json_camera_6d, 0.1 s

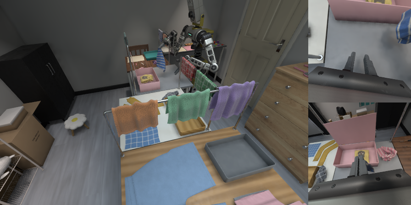R 66 -619 1447, -73 66 16, -36 -57 74, 2. L 247 -339 1479, -54 65 54, 1 -64 77, 26. Base. Camera 1583, -6 -77 -64
{"right": {"position": [0.066, -0.619, 1.447], "rotation": [-0.578, -0.483, -0.658, -0.360, -0.572, 0.737], "gripper": 0.002}, "left": {"position": [0.247, -0.339, 1.479], "rotation": [-0.842, -0.421, -0.337, 0.009, -0.636, 0.772], "gripper": 0.026}, "base": [0.000, 0.000, 0.000]}

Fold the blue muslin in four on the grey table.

{"right": {"position": [0.066, -0.619, 1.447], "rotation": [-0.578, -0.483, -0.658, -0.360, -0.572, 0.737], "gripper": 0.003}, "left": {"position": [0.247, -0.340, 1.479], "rotation": [-0.842, -0.421, -0.337, 0.009, -0.636, 0.772], "gripper": 0.026}, "base": [0.000, 0.000, 0.000]}
